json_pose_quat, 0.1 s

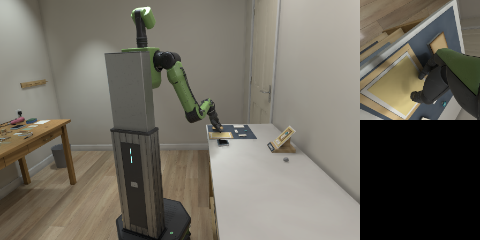R 393 -382 26, -26 -64 -72, 82 24 -51, 20, tips 16 22 124, 15 70 124, 6 44 74, -10 40 66. Base. Camera -1149 -761 561, 88 40 -27, 40 -92 -4
{"arm": {"position": [0.393, -0.382, 0.026], "rotation": [0.066, 0.492, 0.786, -0.368], "gripper": 0.020, "thumb": [0.016, 0.022, 0.124], "index": [0.015, 0.070, 0.124], "middle": [0.006, 0.044, 0.074], "ring": [-0.010, 0.040, 0.066]}, "base": [0.000, 0.000, 0.000]}

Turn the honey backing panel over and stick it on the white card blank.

{"arm": {"position": [0.393, -0.383, 0.026], "rotation": [0.025, 0.482, 0.785, -0.388], "gripper": 0.027, "index": [0.015, 0.084, 0.126], "middle": [0.006, 0.044, 0.075], "ring": [-0.010, 0.040, 0.067]}}
